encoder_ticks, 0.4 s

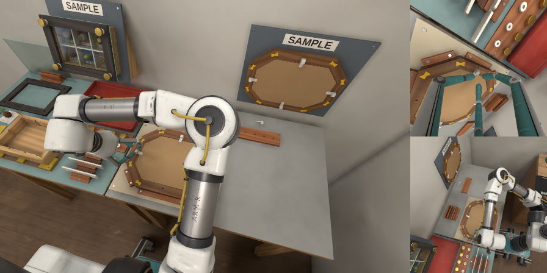R joints 137 4 -96 105 -84 88 -82, 481 114 923, 44 -10 -89, 90 5 44, 22, tips 0 -17 199, 15 9 199, -15 9 200. Torso joints 173. Base. Camera 186 -238 1583, 53 13 -84, 25 -97 1
3606,2094,953,3246,1087,3054,1110,22,0,-17,199,15,9,199,-15,9,200,173,0,0,2048

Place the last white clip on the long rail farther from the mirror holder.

3635,2140,947,3257,1110,3083,1298,39,0,-26,199,23,13,199,-23,13,200,173,0,0,2048
